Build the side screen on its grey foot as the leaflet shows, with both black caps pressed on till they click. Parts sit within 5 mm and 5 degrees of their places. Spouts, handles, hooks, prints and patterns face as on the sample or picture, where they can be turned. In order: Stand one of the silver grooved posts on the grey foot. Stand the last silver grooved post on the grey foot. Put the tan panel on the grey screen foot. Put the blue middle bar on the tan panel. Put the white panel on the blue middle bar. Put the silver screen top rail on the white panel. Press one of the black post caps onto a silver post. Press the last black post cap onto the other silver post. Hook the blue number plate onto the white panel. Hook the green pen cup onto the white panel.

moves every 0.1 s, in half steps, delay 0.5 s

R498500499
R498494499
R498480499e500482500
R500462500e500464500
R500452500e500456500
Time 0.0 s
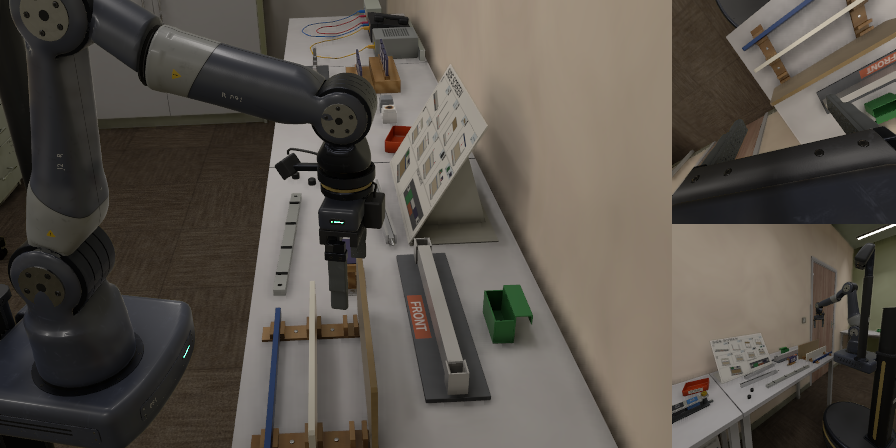C529 R501629439501600500522500597110e422541453

R498452499e498458499
R499456498e498458499
R499468498e502460499
R498484499e504474499
hold
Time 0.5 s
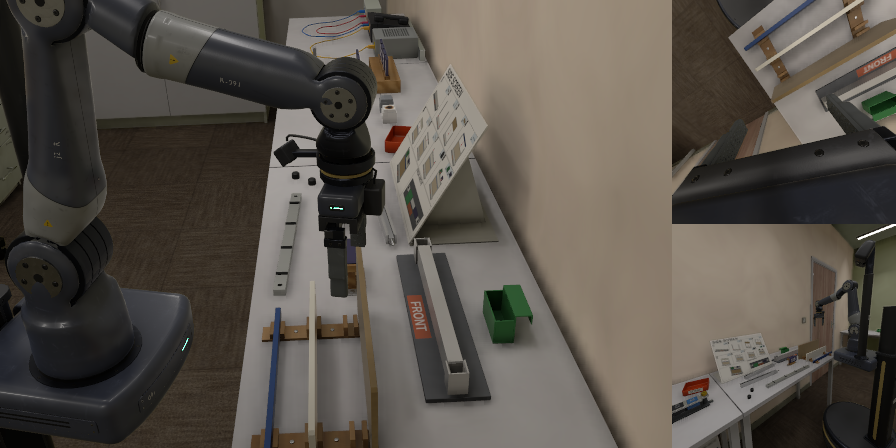C529 R501623439501600500522500597110e422537453

hold
hold
hold
hold
B500506503
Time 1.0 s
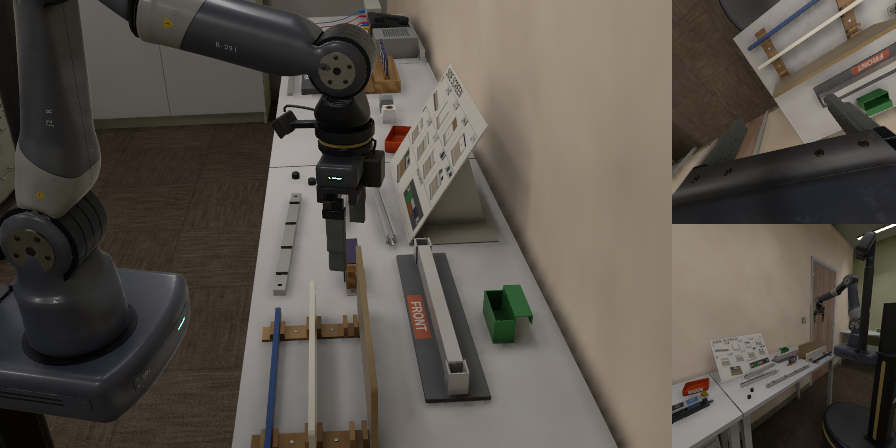C529 R501615439501600500522500597110e422527453

B499516508
B498529515
B497541521
B496550525
B495558529
B494561531
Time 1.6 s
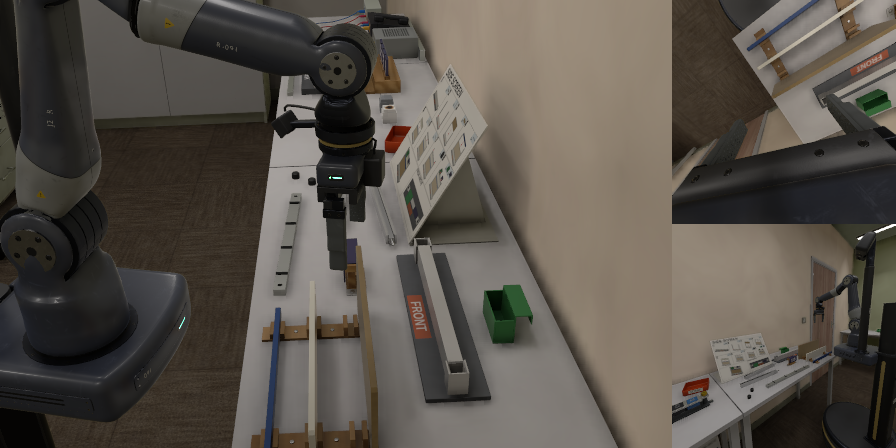C529 R501615441501600500522500598110e423527454

B494564533
B494562532
B495560531
B495554528
B496546524
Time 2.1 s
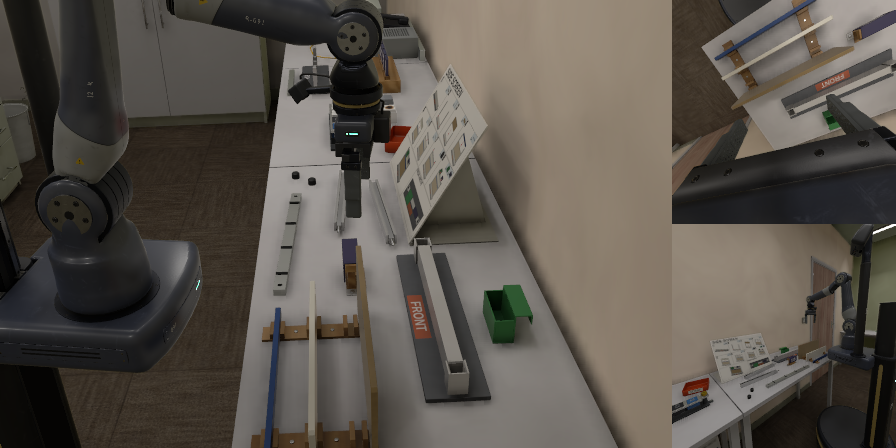C529 R506615477501600500513500599110e426527480

B497537519
B499524513
B499511506
hold
hold
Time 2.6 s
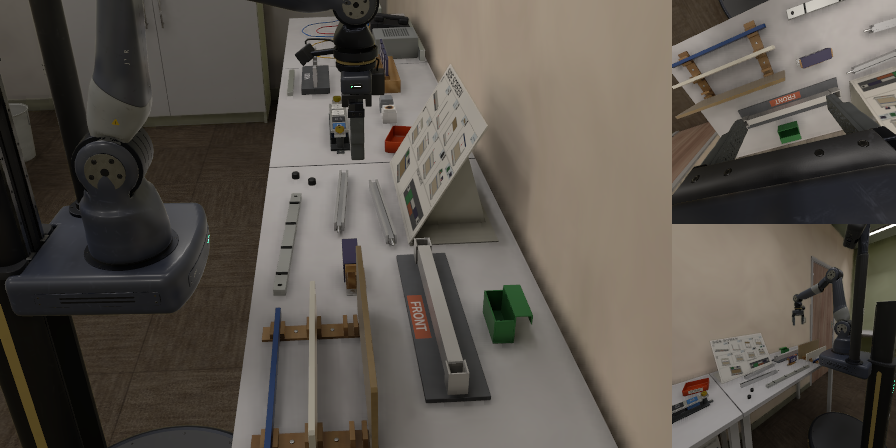C529 R507615523501600500501500600110e427527517

hold
hold
hold
hold
hold
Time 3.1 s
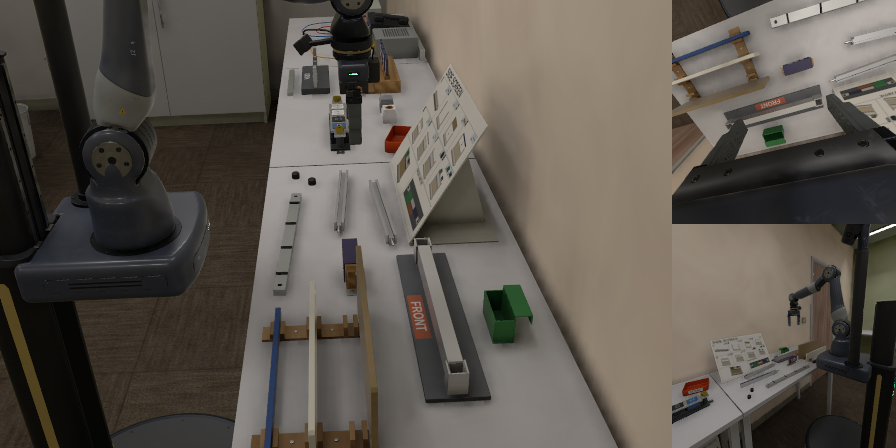C529 R506615535501600500498500600110e426527530

E488497
E462491
E429483
E401477
E389474
E397475
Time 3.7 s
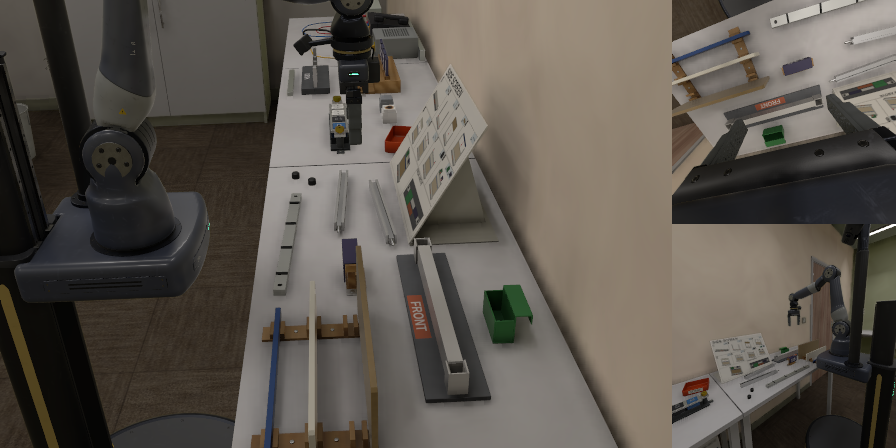C529 R506615535501600500498500600110e426527530

E423481
hold
hold
hold
hold
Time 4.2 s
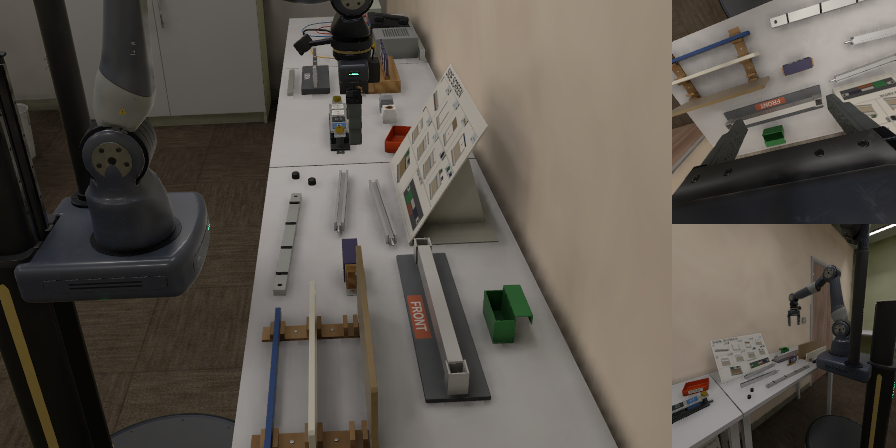C529 R506615535501600500498500600110e426527530

hold
hold
hold
R499506510500504504460
R499514522501510508460
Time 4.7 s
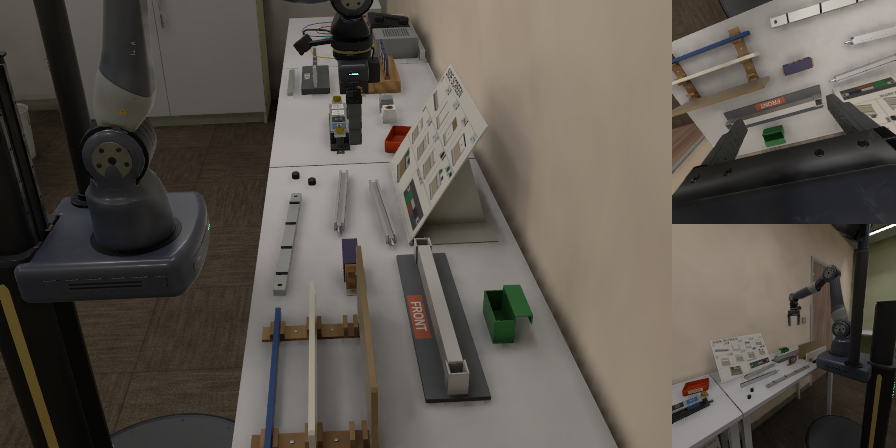C529 R506615535501600500498500600110e426527530

R501524538500516516460
R500532552500520520460
R502540562503524522460
R500540566505528524466
R502540566505530524500
R504540568507530521500
R505540570508530519500
R506538568508532517500
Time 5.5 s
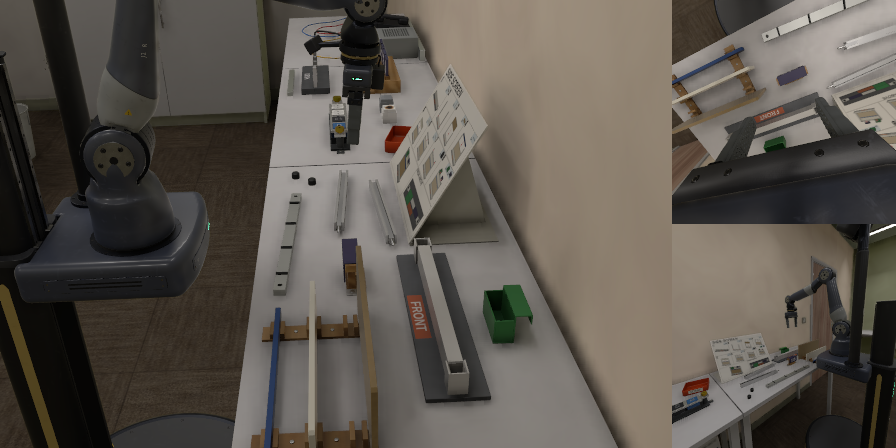C529 R506620543490600501509500600079e434530533

R508538566508532515500
R508538567510532513500
R509536569509534511500
R511538569509536511500
R513540571509534509500
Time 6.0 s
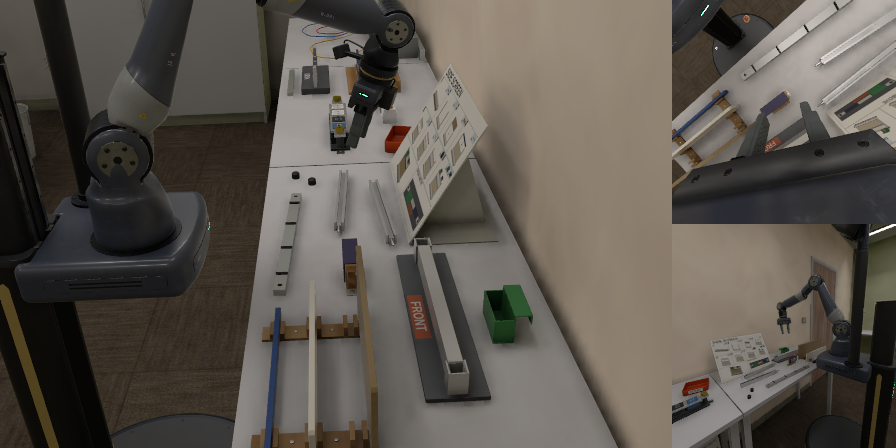C529 R507631562471595511536500593045e450538539

R513540571511534509500
R513542575511536507500
R516546579511536507500
R516550583511534507500
R517552589513534504500
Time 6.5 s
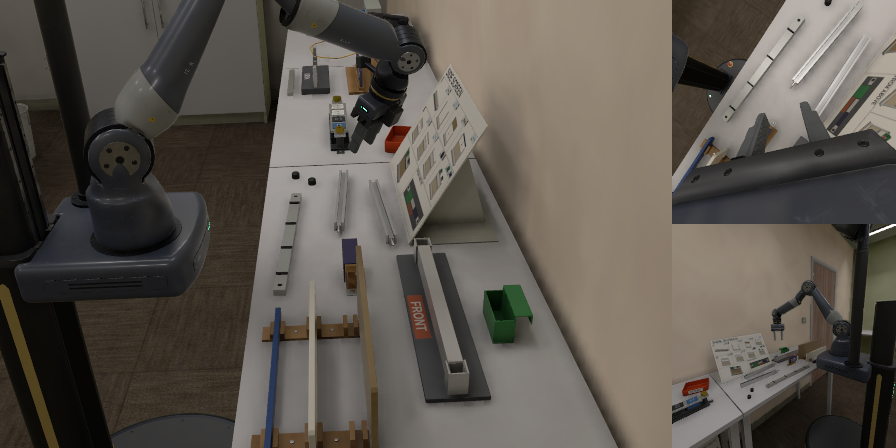C529 R510642581465589529564500577045e461546545

R517554591512532503500
R517556591510532503500
R517560589512530503500
R515560587512530503500
R515556575512530503500
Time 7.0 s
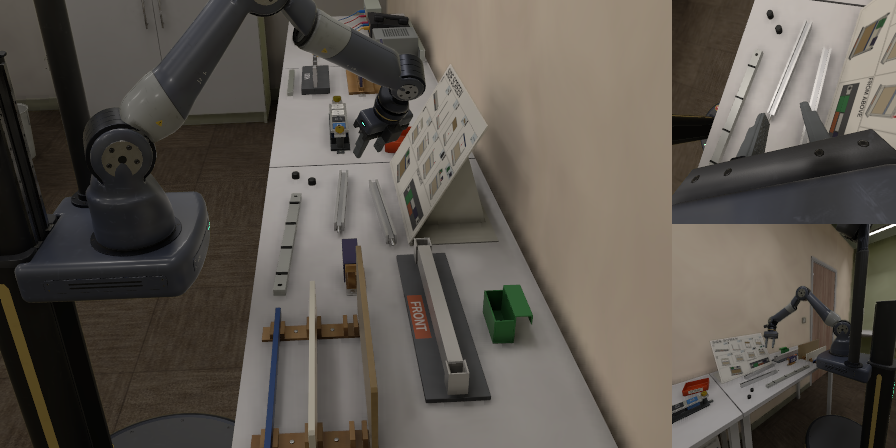C529 R515655603471583547585500553045e468555552

R512550561514528500500
R509536537512522499500
R504518514508514499500
R500506502
hold
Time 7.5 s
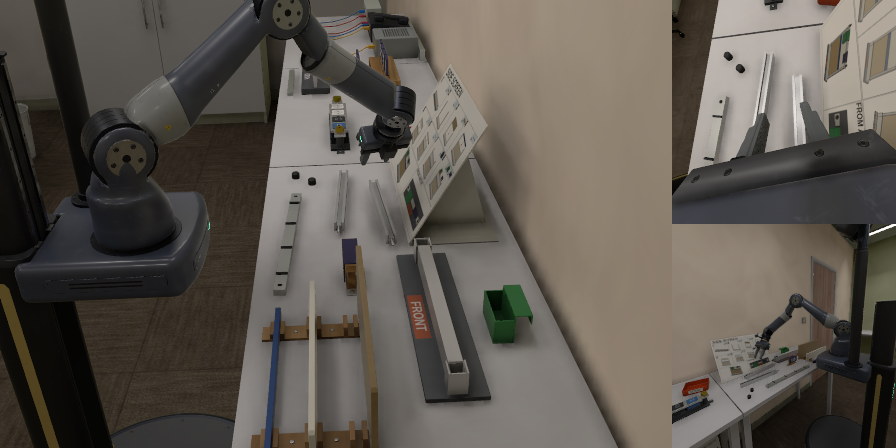C529 R520671628484576563597500526045e474568563

hold
hold
hold
hold
R498494496
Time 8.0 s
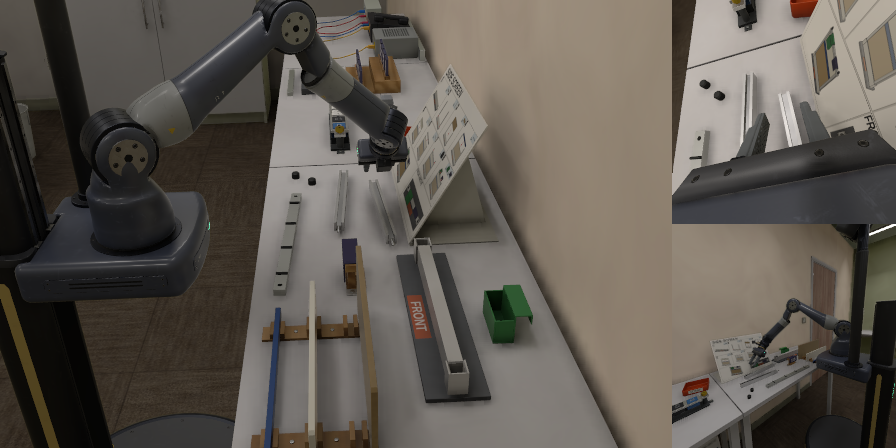C529 R522680637494571570600499509045e475575568

hold
R498496496
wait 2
R498512498
R498528496500502500500
R498548496
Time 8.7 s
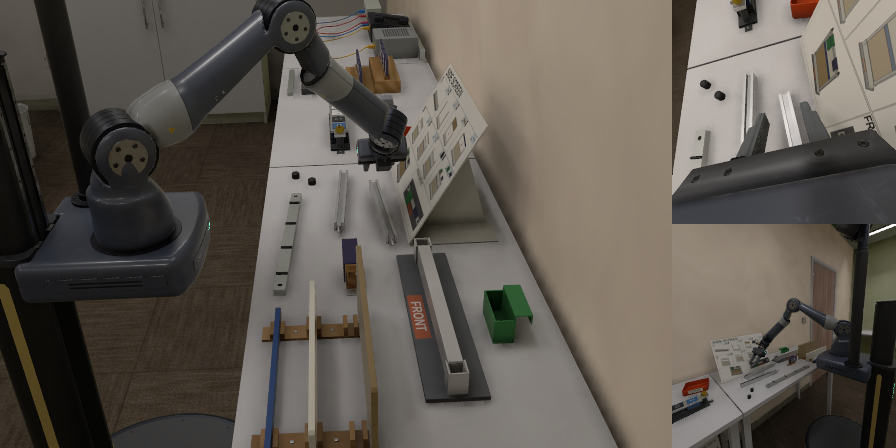C529 R522679637494571570600499509045e475575568

R498560496
R498560498
R498548498
R498536498
R500524498
hold
